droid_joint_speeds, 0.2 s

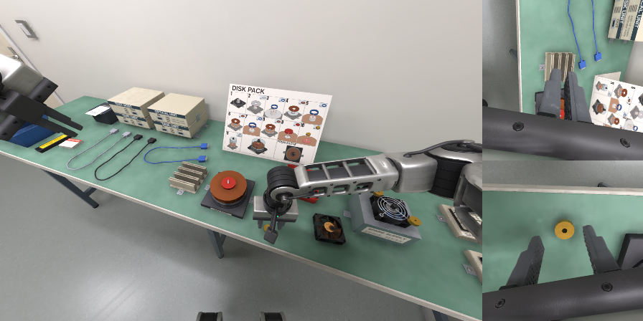R joints 72 32 -104 116 -114 77 -88, 324 -88 45, 0 0 -100, 7 100 0, 48. L joints 110 86 -85 126 87 -87 -75, 399 351 344, 48 0 -88, 80 -41 44, 6. Torso joints 461. Base. Head 0 46. Camera 121 0 534, 70 0 -72, 0 -100 0

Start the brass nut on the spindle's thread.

[-0.01, 0.00, -0.01, -0.01, -0.01, -0.01, 0.00, 0.56, 0.00, 0.00, 0.00, 0.00, 0.00, 0.00, 0.00, 0.93, 0.000, 0.000, 0.000, 0.00, 0.00, 0.00]
